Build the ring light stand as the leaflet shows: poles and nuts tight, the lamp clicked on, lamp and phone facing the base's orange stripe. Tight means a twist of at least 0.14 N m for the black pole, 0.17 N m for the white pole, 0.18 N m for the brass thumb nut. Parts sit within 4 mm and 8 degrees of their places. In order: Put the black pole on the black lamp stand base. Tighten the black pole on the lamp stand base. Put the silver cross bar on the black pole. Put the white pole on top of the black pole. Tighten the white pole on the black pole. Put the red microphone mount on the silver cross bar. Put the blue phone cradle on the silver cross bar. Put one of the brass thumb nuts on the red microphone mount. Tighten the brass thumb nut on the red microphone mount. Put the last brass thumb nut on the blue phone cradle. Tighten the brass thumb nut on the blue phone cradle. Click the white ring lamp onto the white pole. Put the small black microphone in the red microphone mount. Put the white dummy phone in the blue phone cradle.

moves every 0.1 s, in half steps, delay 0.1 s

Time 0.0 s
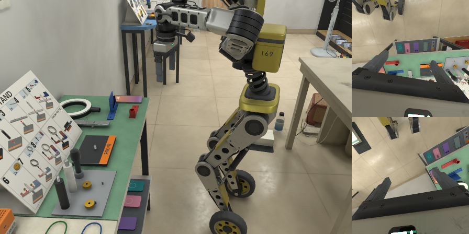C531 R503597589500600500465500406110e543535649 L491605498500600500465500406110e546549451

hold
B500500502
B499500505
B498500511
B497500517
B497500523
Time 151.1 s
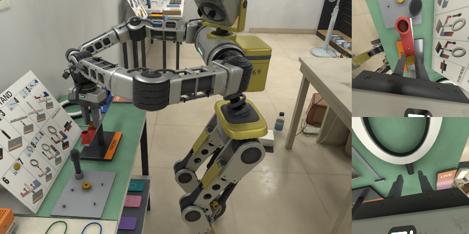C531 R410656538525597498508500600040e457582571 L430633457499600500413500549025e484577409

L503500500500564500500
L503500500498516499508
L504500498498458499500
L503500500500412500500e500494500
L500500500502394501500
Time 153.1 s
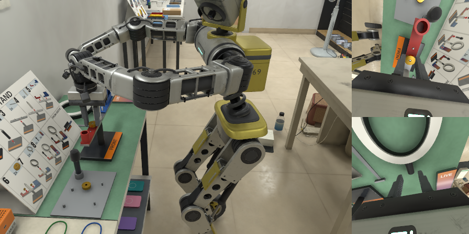C531 R410655538525597498508500600040e457581571 L430633457500600500401500511025e484577409

L503500500500608500500
L503500500500602500500e500498500
L503500500500564500500
L503500500500516500510
L504500498500458500508
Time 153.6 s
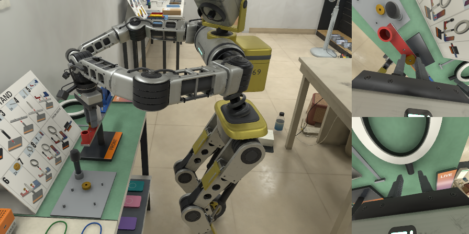C531 R410656538525597498508500600040e457582571 L430633457499600500437500578025e484577409

L504500498500412500500
L500500500500394500500
L499500502501392498500e496494505
L499500502501392498500
L500500500500392500500
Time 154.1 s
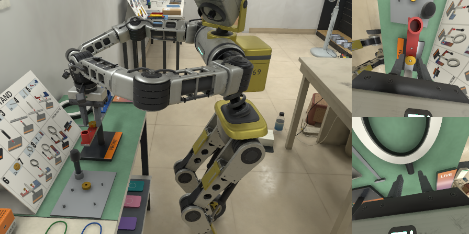C531 R410655538525597498508500600040e457581571 L430633457500600500400500505033e484577409

L500500500500392500500e498494503
L500500500500400500500
L500500500500436500500
L500500500500484500489
L500500500500542500500
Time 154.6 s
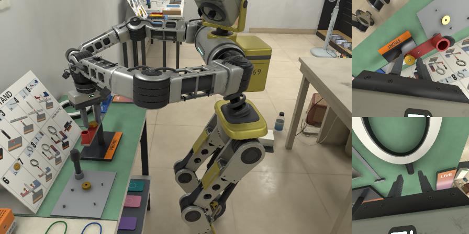C531 R410655538525597498508500600040e457581571 L430633457500600500426500433033e484576409

L500500500500588500500e500500500
L500500497500606500500
L501500498500608500500
L501500498500608500500e501502498
L501500498498608499500
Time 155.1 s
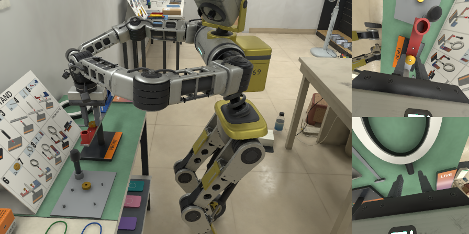C531 R410656538525597498508500600040e457582571 L430633457500600500401500511025e484577409

L501500498498608499500
L503500500500602500500e501500498
L503500500500564500500
L504500498500516500508
L504500498500458500500
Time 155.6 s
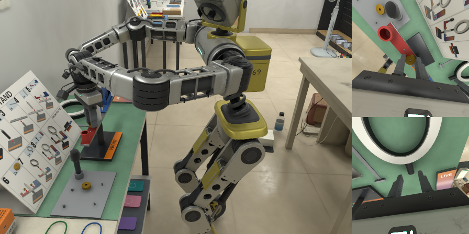C531 R410656538525597498508500600040e457581571 L430633457500600500438500578025e484577409

L501500498500412500500
L500500500498394499500
L499500502500392500500e496494505
L499500502500392500500
L500498500500392500500e499494502
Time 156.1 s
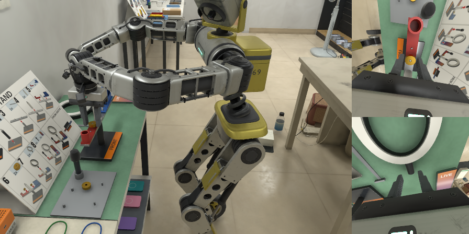C531 R410656538525597498508500600040e457582571 L430633457500600500400500505033e484577409

L501500498501392498500
L501502498500400500500e503490500
L500502500500436500500
L500498503500484500489
L500498500500542500500
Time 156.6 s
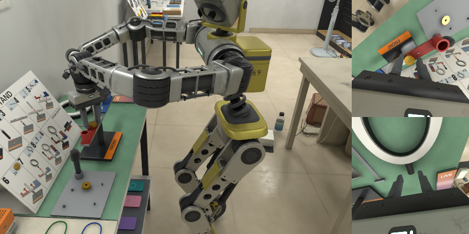C531 R410656538525597498508500600040e457582571 L430633457500600500426500433031e484575410

L498500499500588500500
L500500500500606500500
L500500500500608500500e502502497
L500500500500608500500
L502498501500608500500
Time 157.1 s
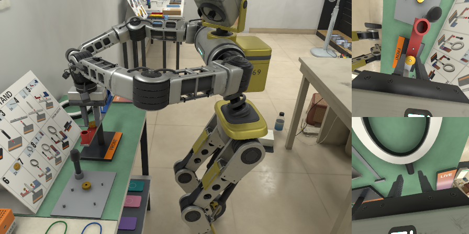C531 R410655538525597498508500600040e457582571 L430633457500600500401500511025e484577409

L503498500500608500500e502502497
L503498500500602500500
L503498500500564500500
L503498500500516500508
L504498498500458500500
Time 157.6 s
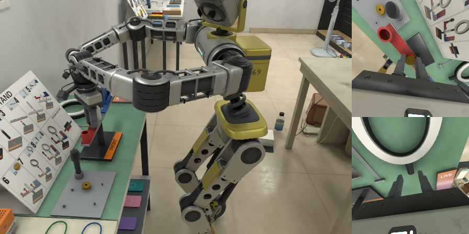C531 R410656538526597498508500600040e457582571 L430633457499600500437500578030e484578409

L501500498500412500500e499494502
L500502500501394498500
L499500502500392500500
L500500500500392500500e498494503
L500500500500392500500
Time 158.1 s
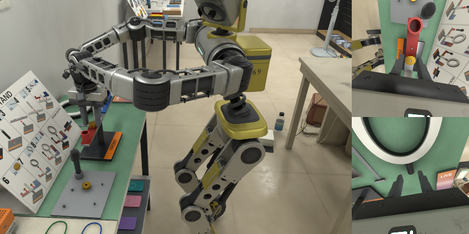C531 R410655538525597498508500600040e457581571 L430633457500600500400500505033e484577409

L500498500500392500500
L500500500501400498500e502490501
L500500500501438498500
L500500500500478500500
hold
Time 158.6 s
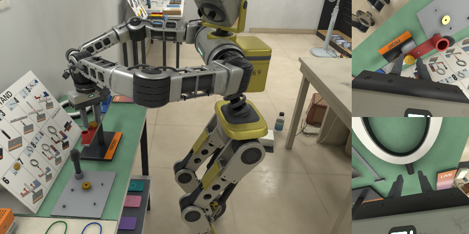C531 R410656538525597498508500600040e457582571 L430633457501600500426500433033e484575410

L500500500
L500500500500508500489
L500500500500546500500
L500500500500586500500
L498500499500604500500
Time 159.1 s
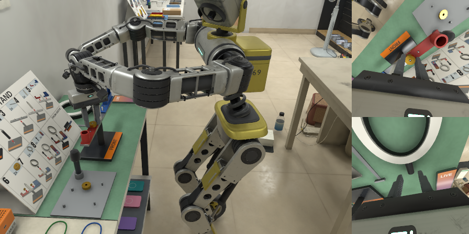C531 R410655538525597498508500600040e457582571 L430633457500600500412500452025e484576410

L500500500500608500500e501502498
L500500500500608500500
L500500500500608500500
L503500500500608500500e502502497
L503500500500602500500
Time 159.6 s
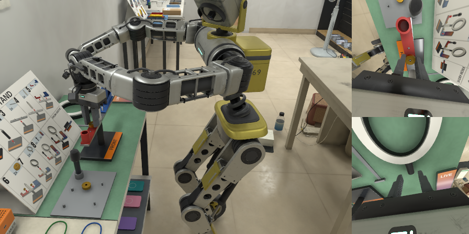C531 R410656538525597498508500600040e457582571 L430633457500600500413500549025e484577409

L503500500500564500500
L503500500500516500508
L504500498500458500500
L504500498500412500500e500494500
L500500500500394500500
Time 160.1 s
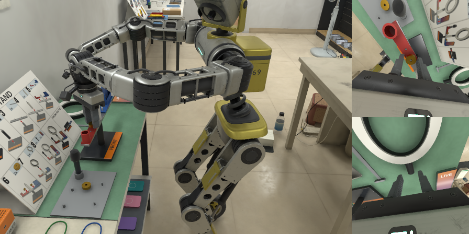C531 R410655538525597498508500600040e457582571 L430633457500600500422500562033e484578409

L499500502500392500500
L500500500500392500500e498496503
L500498500500392500500
L500498500500392500500e498494503
L500500500501398498500
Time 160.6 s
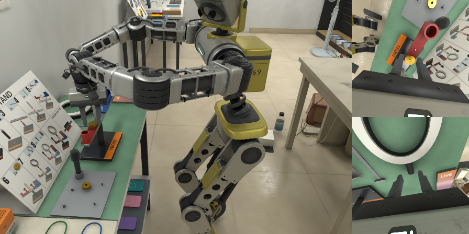C531 R410656538525597498508500600040e457582571 L430633457500600499403500475033e484577409

L500502500500436500500
L500502500500484500489
L500500500500542500500e500498500
L498498499500588500500
L500498500500606500500
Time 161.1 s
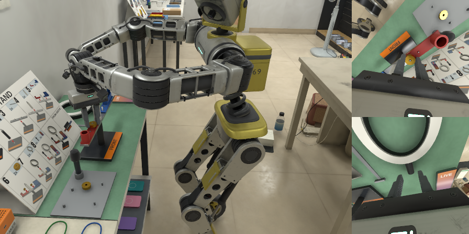C531 R410655538525597498508500600040e457581571 L430633457500600499413500451025e484576410

L500498500500608500500e500502500
L500498500500608500500
L503498500500608500500
L503498500500610500500e501500498
L503498500500602500500
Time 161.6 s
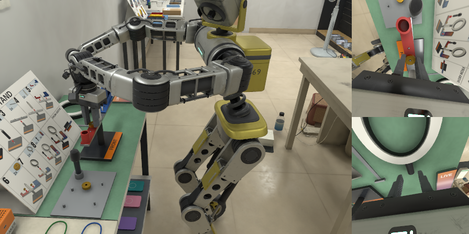C531 R410656538526597498508500600040e457581571 L430633457500600500413500549025e484578409

L503498500500564500500
L503498500500516500508
L504498498500458500500
L503498500500412500500e499494502
L500502500501394498500
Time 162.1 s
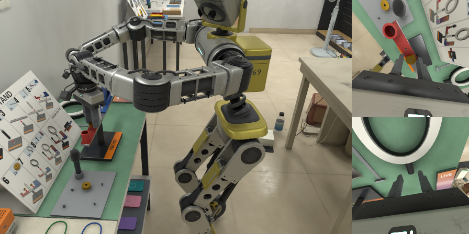C531 R410655538525597498508500600040e457582571 L430633457499600500422500562033e484578409

L500502500501392498500e498494503
L500500500500392500500
L500498500500392500500
L500500500500392500500e498496503
L500500500500398500500
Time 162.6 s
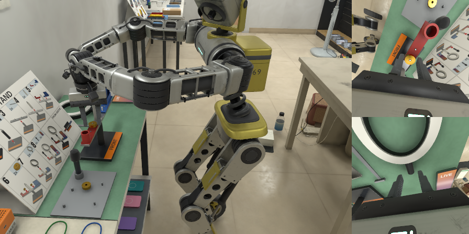C531 R410656538525597498508500600040e457581571 L430633457500600500406500465033e484577409

L500500500500436500500
L500500500500484500489
L500500500500542500500e499496502
L498500499500588500500
L498500499500606500500
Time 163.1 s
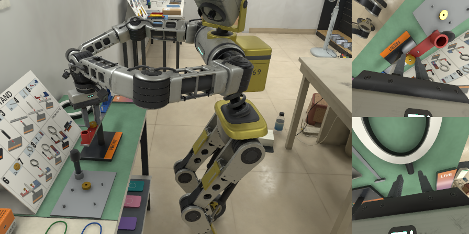C531 R410655538525597498508500600040e457581571 L430633457500600500413500451025e484576409

L500500500500608500500
L500500500500608500500e500500500
L501500498500608500500
L503500500500608500500
L503500500500602500500
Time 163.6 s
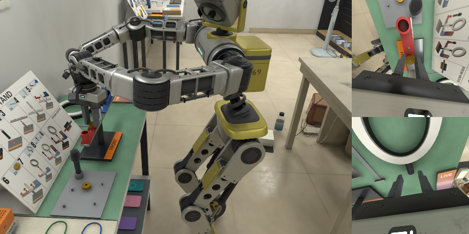C531 R410656538525597498508500600040e457582571 L430633457500600500408500540025e484577409

L503500500498564499500e499500502
L503500500498516499510
L504500498500458500508
L501500498500412500500e500496500
L500500500500394500500
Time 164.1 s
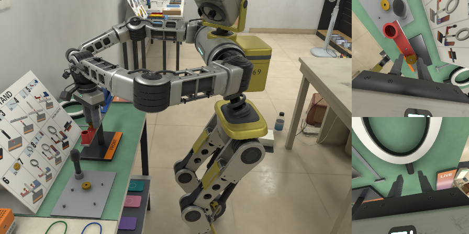C531 R410655538525597498508500600040e457581571 L430633457500600500421500562033e484578409

L499500502500392500500e502492501
L500500500500392500500
L500498500501392498500
L500498500501392498500e499494502
L500500500500400500500
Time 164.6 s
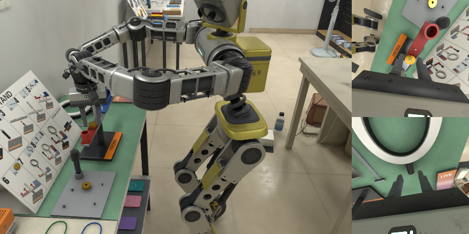C531 R410655538525597498508500600040e457582571 L430633457500600500406500465033e484577409

L500500500500438500500
L500502500500478500500
hold
hold
L500500500500546500489
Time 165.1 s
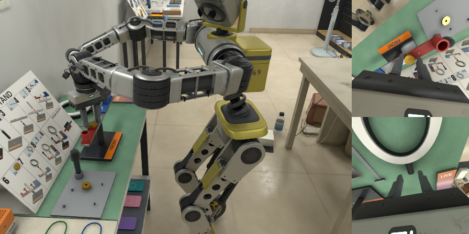C531 R410656538525597498508500600040e457582571 L430633457500600500426500432033e484576409

L500500500500592500500e500500500
L500500500500606500500
L500500500500608500500
L500500500500608500500
L502500501500608500500e500500500
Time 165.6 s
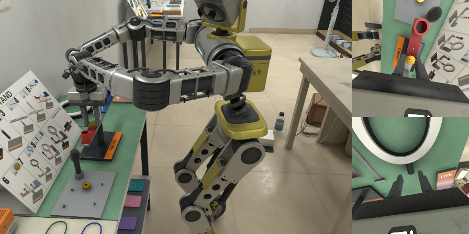C531 R410656538525597498508500600040e457582571 L430633457500600500401500511025e484577409

L503500500500608500500
L503500500500602500500
L503500500500564500500
L506500499500518500510
L506500499500460500508e500492500
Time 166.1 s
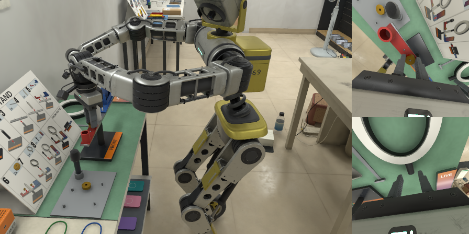C531 R410656538526597498508500600040e457582571 L430633457499600500437500578025e484578409

L503498500501412498500
L500498500501394498500
L500500500500392500500
L500500500500392500500e498494503
L500500500500392500500
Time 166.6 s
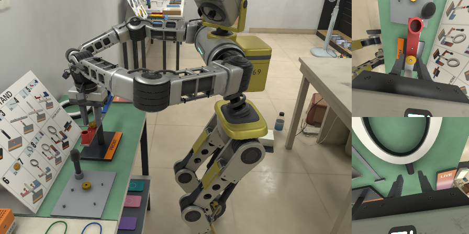C531 R410656538525597498508500600040e457581571 L431633457500600500400500505033e484577409

L499500502500392500500e498494503
L500500500500400500500
L500500500500436500500
L500500500501482498488
L500500500501532498500
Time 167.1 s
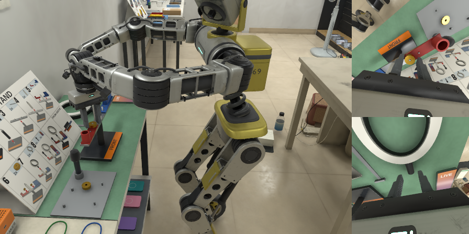C531 R410656538525597498508500600040e457581571 L430633457500600500426500433033e484576409

L500500500500570500500e499500502
L500500500500586500500
L500500500500588500495
L500500500500588500500e500502500
L502500501500582500500
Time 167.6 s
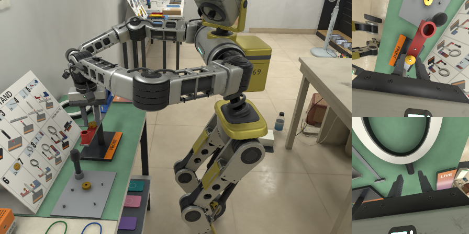C531 R410656538525597498508500600040e457581571 L430633457500600500400500492027e484577409

L502500501500552500492
L503500500500520500504
L503500500
L503500500500500500504
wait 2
L503500500500534500500
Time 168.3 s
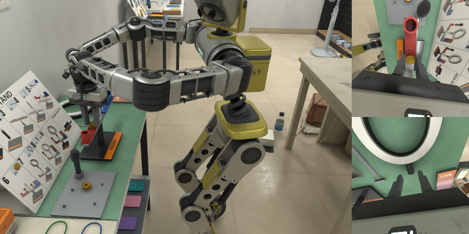C531 R410656538525597498508500600040e457582571 L430633457499600500403500524026e484577409

L503500500500566500500e500496500
L503500500498550499500
hold
hold
hold
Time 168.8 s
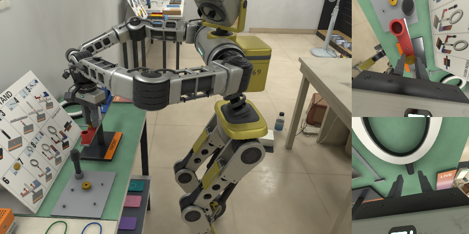C531 R410656538525597498508500600040e457582571 L430633457499600500415500553026e484577409

L500500500500500500500
hold
hold
hold
L500500500500500500510
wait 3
